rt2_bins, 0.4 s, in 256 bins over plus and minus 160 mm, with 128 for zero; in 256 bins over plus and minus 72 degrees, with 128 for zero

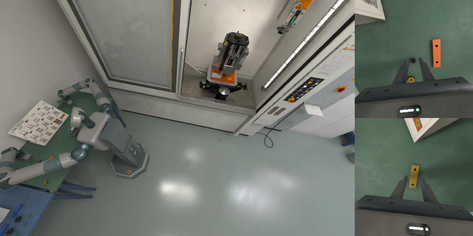R 677 -349 47, 0 0 -100, 82 -57 0, 46. L 669 329 48, 0 -1 -100, -100 1 0, 37. Base. Camera -731 395 1460, 5 -52 -85, -98 -18 5

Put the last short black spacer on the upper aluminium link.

0 128 128 128 128 128 128 164 128 129 128 128 128 128 182 128 128 128
